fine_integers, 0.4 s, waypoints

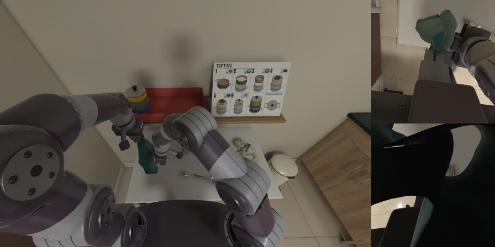R 362 123 259, 1 10 -99, 99 -11 0, 4. L 359 204 478, 18 1 -98, 0 -100 -1, 2. Base. Head 0 48. Camera 20 1 949, 67 0 -74, 0 -100 0
36155,12301,25880,-22856,-20555,-1183,418,35869,20373,47843,-31220,-63,-2868,174,0,0,0,-12,8380

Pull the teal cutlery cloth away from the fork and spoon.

36071,11777,26186,-22820,-20488,-1221,3944,35967,19589,49251,-31192,-66,-3262,0,4,-51,-1,-15,8378
